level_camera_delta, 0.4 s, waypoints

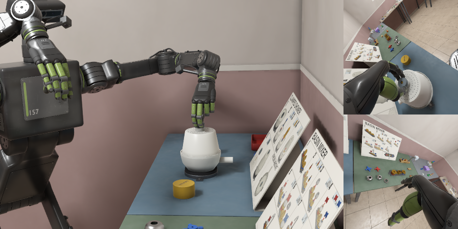R -298 210 1265, 0 100 0, 63 0 -78, 96, tips 15 -12 123, 21 106 124, 4 106 125, -13 107 122, -28 104 102. L 81 403 1682, 0 100 1, 25 -1 97, 21, tips 15 -30 123, 24 -66 125, 6 -66 125, -10 -41 56, -22 -42 51. Base. Camera 586, -1 22 98, 100 4 0

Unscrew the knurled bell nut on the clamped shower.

R500500499 L498499500500413499484t503481494i498509498m499509497r500498499l501500501 B500500500
